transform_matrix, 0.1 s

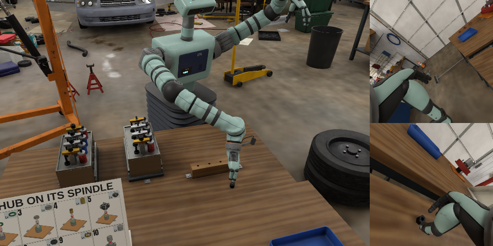R 680 -214 43, 0 0 -100, 69 -73 0, 16, tips 13 19 104, 13 59 105, 6 36 62. L 458 318 536, 0 0 -100, -100 0 0, 81, tips 13 10 103, 18 -89 104, 3 -90 105. Base. Camera 1261 -844 834, -70 48 -53, 57 82 -1
right matrix: 0.725 0.688 0.002 0.680 0.688 -0.725 0.001 -0.214 0.003 0.000 -1.000 0.043; gripper: 0.016; thumb: 0.013 0.019 0.104; index: 0.013 0.059 0.105; middle: 0.006 0.036 0.062
left matrix: -0.001 -1.000 0.002 0.458 -1.000 0.001 0.001 0.318 -0.001 -0.002 -1.000 0.536; gripper: 0.081; thumb: 0.013 0.010 0.103; index: 0.018 -0.089 0.104; middle: 0.003 -0.090 0.105
base: 0.000 0.000 0.000

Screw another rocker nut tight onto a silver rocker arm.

right matrix: 0.722 0.692 0.002 0.680 0.692 -0.722 0.001 -0.214 0.002 0.000 -1.000 0.039; middle: 0.006 0.037 0.061
